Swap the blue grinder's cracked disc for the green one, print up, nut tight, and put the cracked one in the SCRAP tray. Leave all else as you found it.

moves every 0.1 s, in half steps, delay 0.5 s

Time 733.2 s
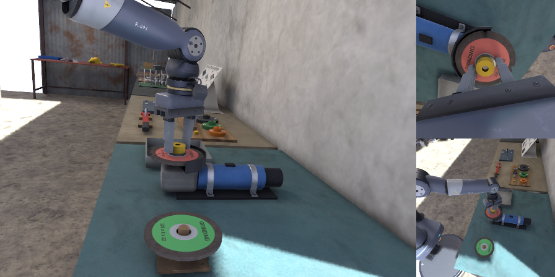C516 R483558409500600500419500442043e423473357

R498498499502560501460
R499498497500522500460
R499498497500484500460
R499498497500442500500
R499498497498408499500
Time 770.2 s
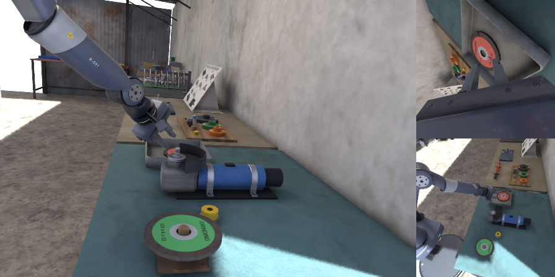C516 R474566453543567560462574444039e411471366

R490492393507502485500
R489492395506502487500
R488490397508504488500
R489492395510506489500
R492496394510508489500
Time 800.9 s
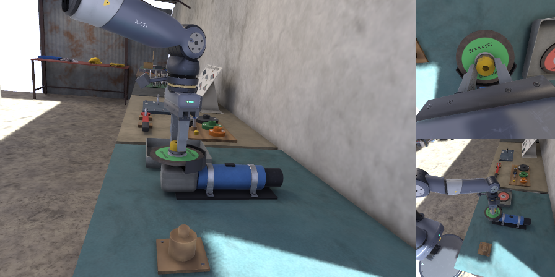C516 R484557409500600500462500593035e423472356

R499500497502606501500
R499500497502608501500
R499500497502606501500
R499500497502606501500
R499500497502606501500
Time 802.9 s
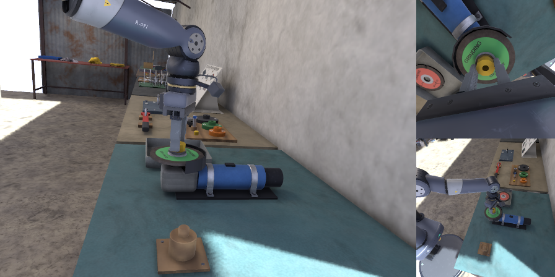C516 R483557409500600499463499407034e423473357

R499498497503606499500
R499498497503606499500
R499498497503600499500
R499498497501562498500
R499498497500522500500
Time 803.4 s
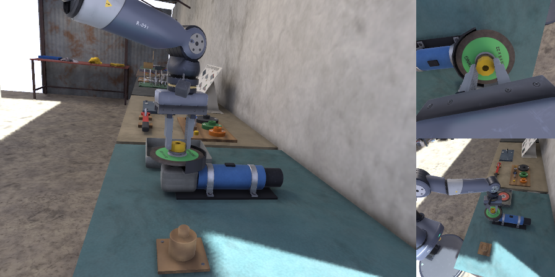C516 R484557409499600499402499482034e423473357

hold
hold
R499498497500484500510
R499498497501462498509
R499498497501432498500
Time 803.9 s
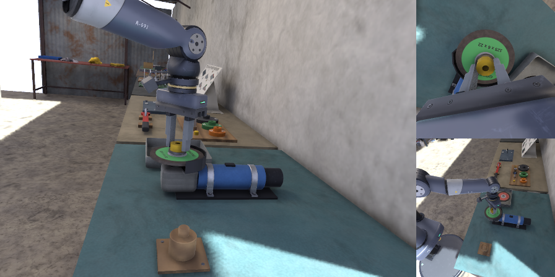C516 R484557409500600500417500556034e423473357

R499498497498406499500
R499498497498394499500
R498498499500388500500
R498498499500390500500
R499500497500392500500
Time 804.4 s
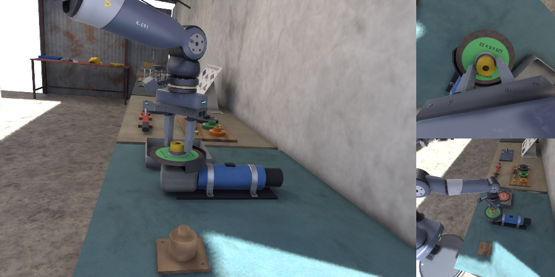C516 R484557409500600500408500538043e423472356

R499500497500392500500
R499498497501390498500
R499498497499390497500
R497498497498390499500
R498498499498390499500
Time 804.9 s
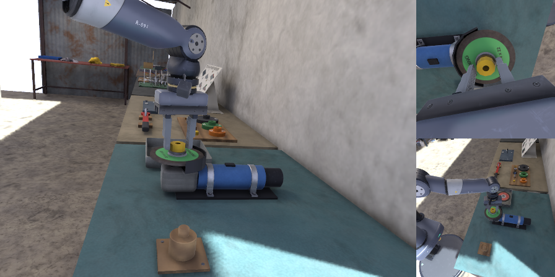C516 R484557409500600500418500443043e423473357

R498498499500392500500
R498498499500390500500
R499498497500392500500
R499498497498390499500
R499498497499390497500
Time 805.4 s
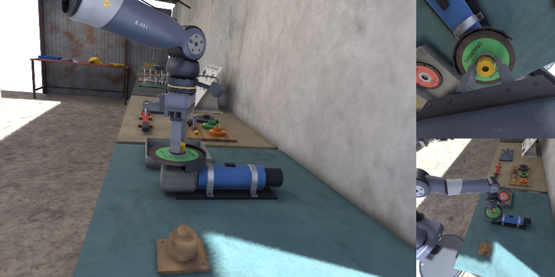C516 R484557409500600500508500400043e423472357

R499498497501392498500
R499498497500392500500
R499498497498390499500
R498498499498390499500
R498498499500390500500
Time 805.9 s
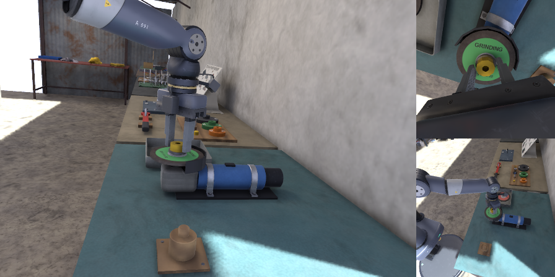C516 R484557409500600500590500457043e423472357

R499498497500390500500
R499498497501392498500
R499498497501392498500
R499498497498390499500
R499498497498394499500
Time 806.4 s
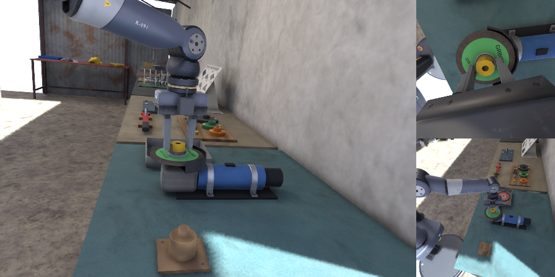C516 R484557409500600500583500556043e423473357

R496498499500414500500
R497498497500440500460
R499498497501476498460
R499498497501516498460
R499498497500558500465
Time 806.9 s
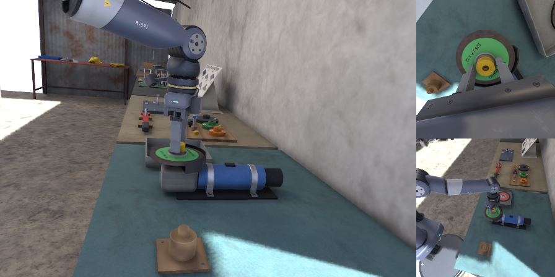C516 R484557409500600500495500600043e423473357

R499498497502590501500
R499498497502604501500
R499498497502606501500
R499498497502608501500
R499498497502606501500
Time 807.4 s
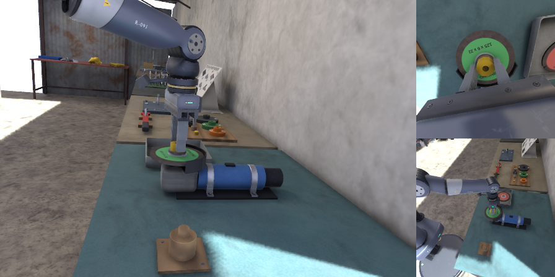C516 R484557409500600500472500596034e423472357

R499498497502606501500
R499498497502608501500
R499498497503608499500
R499498497503608499500
R499498497502608501500
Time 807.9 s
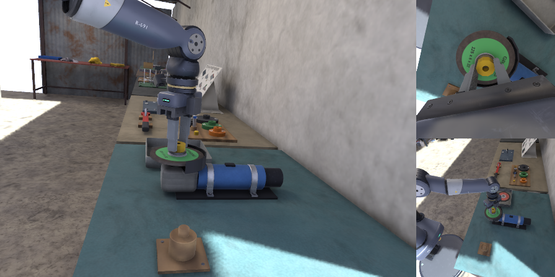C516 R484557409500600499564500577034e423473357

R499498497502608501500
R499498497503606499500
R499498497503608499500
R499498497502608501500
R499498497502606501500
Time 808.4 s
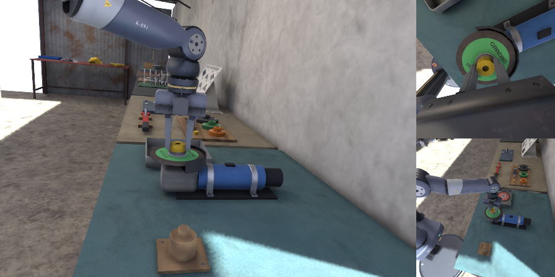C516 R484557409500600499599500486034e423473357

R499498497502606501500
R499498497502606501500
R499498497503606499500
R499498497503608499500
R499498497503608499500
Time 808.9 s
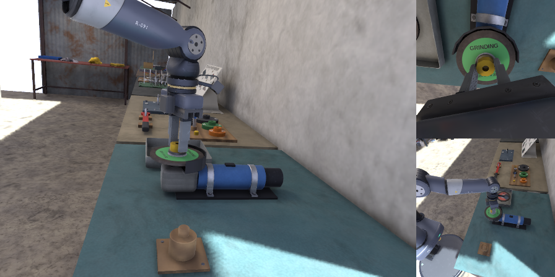C516 R484557409500600499541499409034e423473357

R499498497503606499500
R499498497503606499500
R499498497503608499500
R499498497503606499500
R499498497503608499500
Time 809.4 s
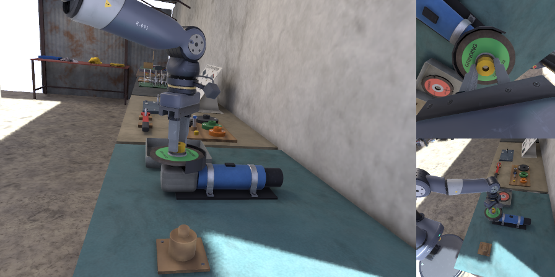C516 R484557409500600499445499417034e423473357

R499498497503608499500
R499498497503600499500
R499498497501562498500
hold
hold
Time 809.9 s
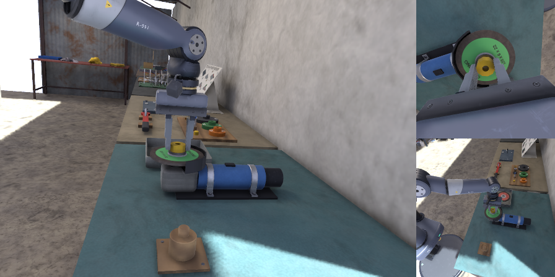C516 R484557409499600499400499502034e423473357

R499498497500500500500
hold
hold
R499498497500484500510
R499498497500462500509
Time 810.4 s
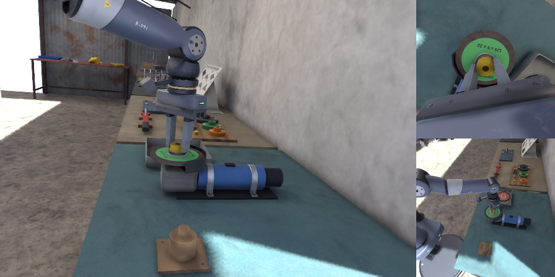C516 R484558409500600500418500557034e423473357

R499498497501432498500
R498498499501404498500
R498498499498392499500
R498498499498390499500
R499498497500392500500
R499498497500390500500
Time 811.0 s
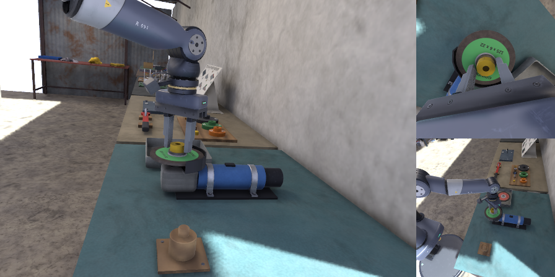C516 R484558409500600500405500531043e423472356

R499498497500390500500
R498498499500392500500
R499498497501390498500
R499498497499390497500
R499498497498390499500
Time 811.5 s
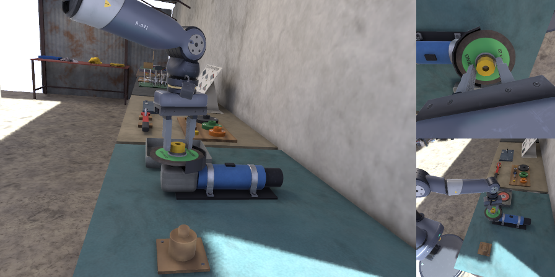C516 R484557409500600500425500434043e423473357

R498498499498390499500
R499498497500392500500
R499498497500390500500
R499498497500390500500
R498498499498392499500
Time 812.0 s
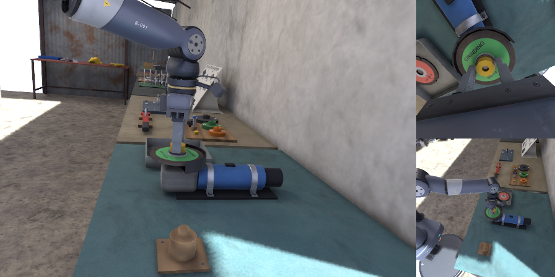C516 R484557409500600500518500402043e423473357

R499498497499392497500
R499500497501390498500
R499498497500392500500
R498498499498392499500
R498498499498390499500
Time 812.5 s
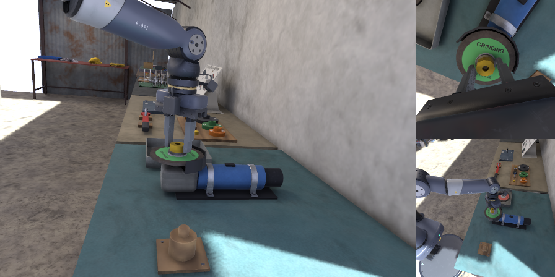C516 R484557409500600500594500466043e423473357

R499498497500390500500
R499498497500392500500
R499498497501392498500
R499498497501390498500
R499498497498394499500
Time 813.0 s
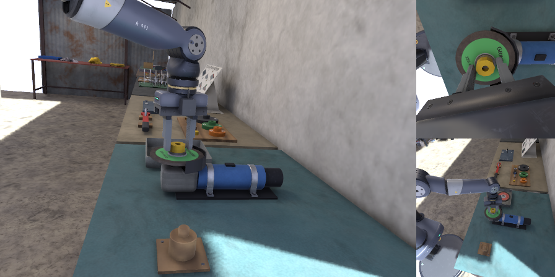C516 R484557409500600500577500564043e423473357

R499498497498414499500
R496498499500440500460
R497498497500478500460
R499498497500516500460
R499498497502558501500
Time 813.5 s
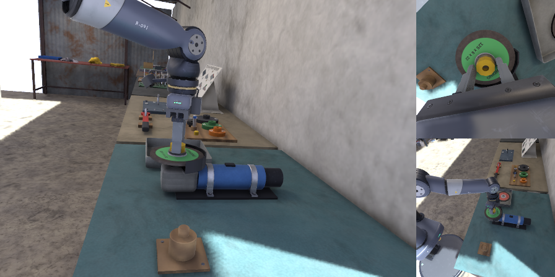C516 R484557409500600500485500599043e423473357

R499498497502590501500
R499498497500604500500
R499498497500608500500
R499498497500606500500
R499498497500608500500
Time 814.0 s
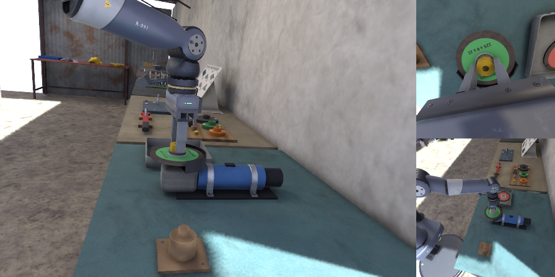C516 R484557409500600500479500598035e423473357

R499498497502608501500
R499498497502606501500
R499498497500606500500
R499498497500608500500
R499498497502606501500
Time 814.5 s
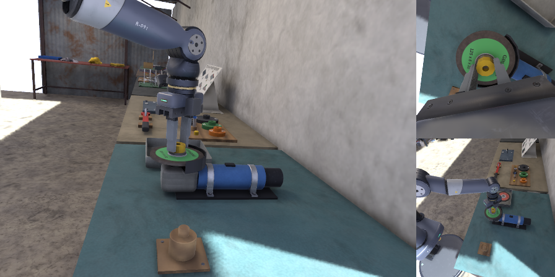C516 R484558409500600500571500570035e423473357

R499498497502606501500
R499498497500606500500
R499498497500608500500
R499498497502606501500
R499498497502606501500
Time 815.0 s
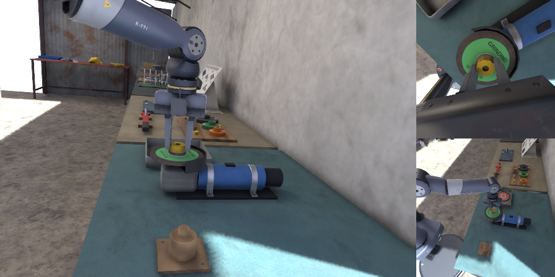C516 R484558409500600500597500477034e423472357

R499498497502606501500
R499498497502606501500
R499498497502606501500
R499500497502606501500
R499500497503608499500
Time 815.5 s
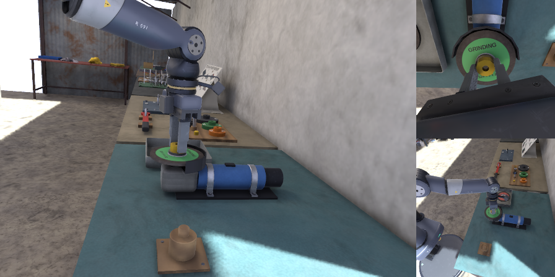C516 R484558409500600500532499405034e423473357

R499500497503606499500
R499498497503606499500
R499498497503608499500
R499498497503608499500
R499498497502604501500
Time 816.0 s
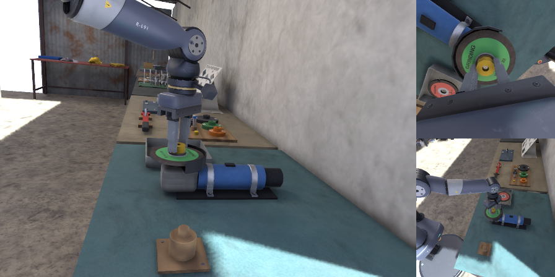C516 R484558409500600499437499423034e423473357

R499498497500606500500
R499498497500600500500
R499498497500562500500
R499498497500522500500
hold
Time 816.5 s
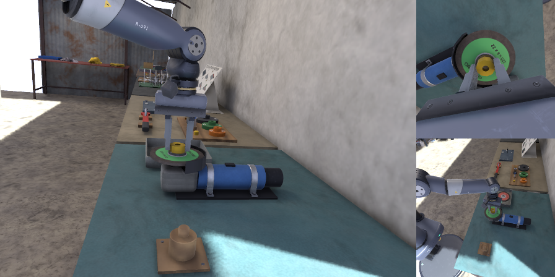C516 R484558409500600500401500512034e423473357

hold
R499498497500482500510
R499498497500462500509
R499498497500432500500
R498498499500406500500
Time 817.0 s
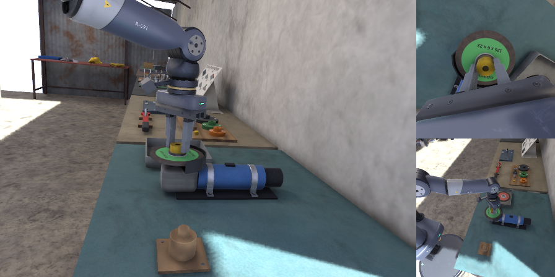C516 R484558409500600500418500557034e423473357

R498498499500392500500
R498500499500390500500
R499498497501390498500
R499498497501390498500
R499498497498390499500
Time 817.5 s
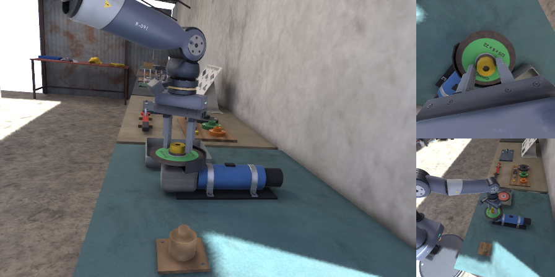C516 R484558409500600500401500512043e423473357

R499500497498390499500
R498498499500388500500
R499496497500390500500
R499498497498392499500
R499498497499390497500
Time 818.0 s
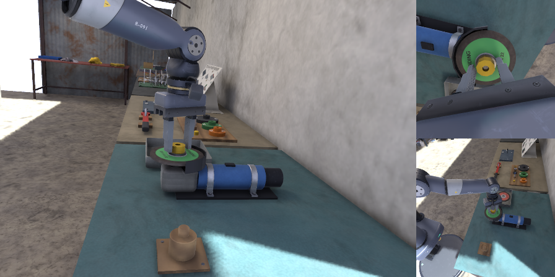C516 R484558409500600500439500421043e423473357

R498498499500390500500
R498498499500390500500
R499500497500390500500
R499498497500392500500
R499498497499392497500
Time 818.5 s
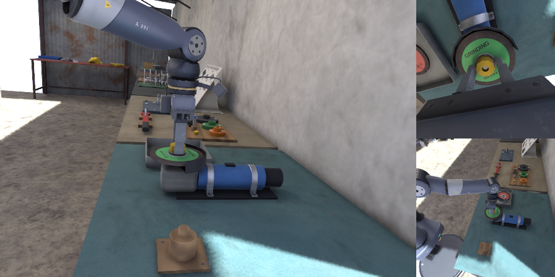C516 R484558409500600500538500408043e423473357

R499498497499390497500
R498498499500390500500
R499498497500390500500
R499498497498390499500
R499498497499392497500
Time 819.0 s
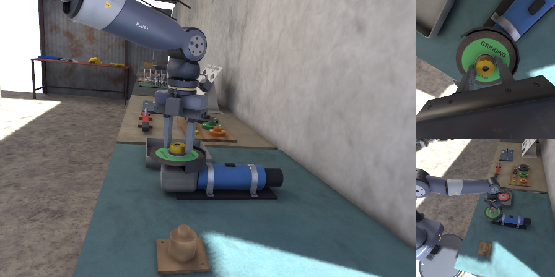C516 R484558409500600500599500486043e423473357

R498498499501390498500
R499498497500390500500
R499498497498390499500
R499498497500394500500
R496498499500412500500
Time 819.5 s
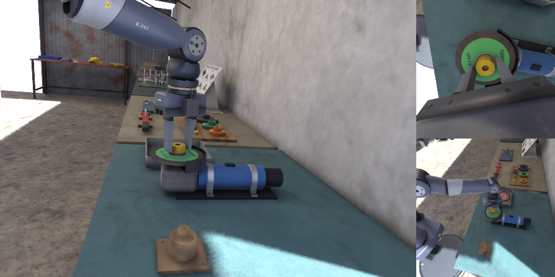C516 R484558409500600500563500578043e423473357

R499498497501440498500
R498498499501466498500
R499498497
hold
R499498497500502500460
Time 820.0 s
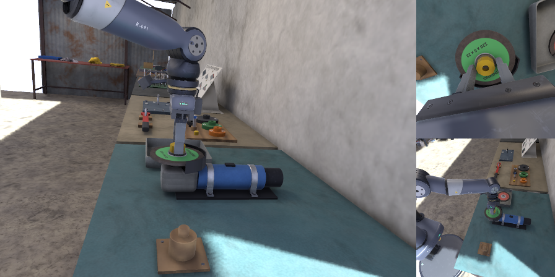C516 R484558409500600500470500596043e423473357

R499498497500500500460
R499498497500500500462
R499498497
hold
hold
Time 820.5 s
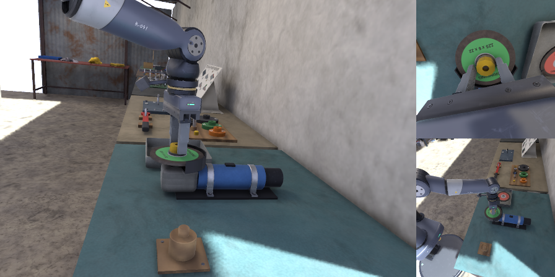C516 R484558409500600500457500590038e423473357

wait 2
R499498497500528500500
R499498497500558500500
R499498497502580501500
R499498497502596501500
R499498497502604501500
R499498497502604501500
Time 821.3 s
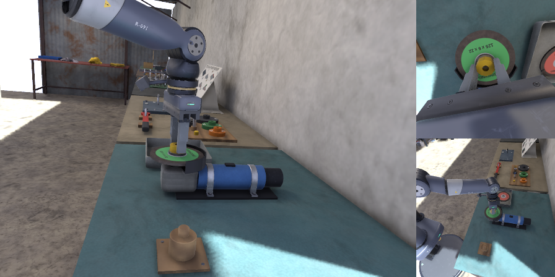C516 R484558409500600500464500593034e423473357

R499498497502604501500
R499498497502602501500
R499498497502604501500
R499498497502602501500
R499498497500602500500
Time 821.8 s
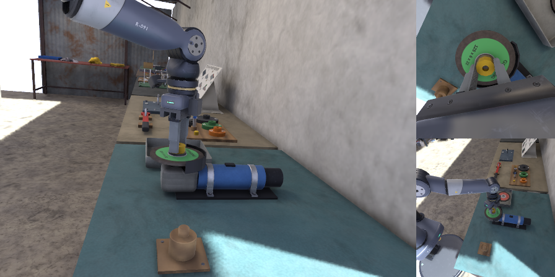C516 R484558409500600500550500587034e423473357

R499498497500604500500
R498498499502604501500
R499498497502604501500
R499498497502602501500
R499498497502602501500
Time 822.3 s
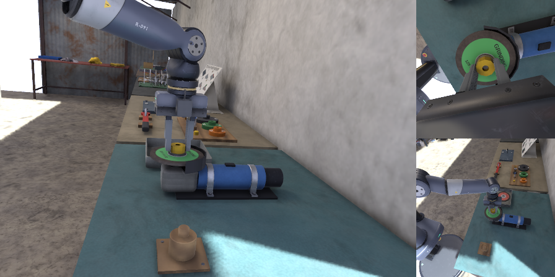C516 R484558409500600500600500508034e423473357

R499498497502604501500
R499498497502604501500
R501498498502604501500
R501498498504604501500
R501498498504604499500
